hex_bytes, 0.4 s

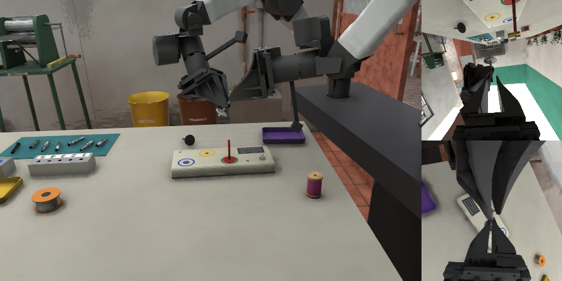R 22 246 774, 25 75 -61, -58 -39 -71, 4. L 43 231 769, -98 15 14, -15 -7 -99, 19. Camera 388, -2 40 92, 100 5 0

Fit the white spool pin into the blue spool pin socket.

800800800800800800FFF7FA8008057FE7FA7F9FFF
